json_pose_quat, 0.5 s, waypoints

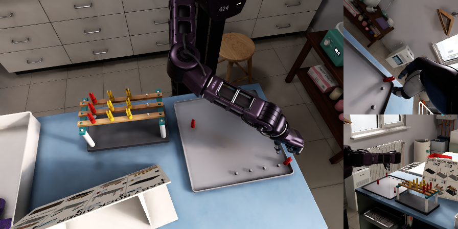R 626 -83 97, 24 -5 -97, 34 94 3, 12, tips 12 22 105, 13 57 105, 5 36 62, -9 34 55, -18 33 50. Base. Camera 768 -520 809, -50 20 -84, 42 91 -3
{"arm": {"position": [0.626, -0.083, 0.097], "rotation": [0.126, 0.172, 0.977, -0.005], "gripper": 0.012, "thumb": [0.012, 0.022, 0.105], "index": [0.013, 0.057, 0.105], "middle": [0.005, 0.036, 0.062], "ring": [-0.009, 0.034, 0.055], "little": [-0.018, 0.033, 0.050]}, "base": [0.000, 0.000, 0.000]}

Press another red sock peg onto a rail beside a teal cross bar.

{"arm": {"position": [0.651, -0.055, 0.069], "rotation": [0.130, 0.128, 0.983, 0.002], "gripper": 0.013, "thumb": [0.013, 0.022, 0.105], "middle": [0.005, 0.037, 0.063], "little": [-0.017, 0.033, 0.049]}}
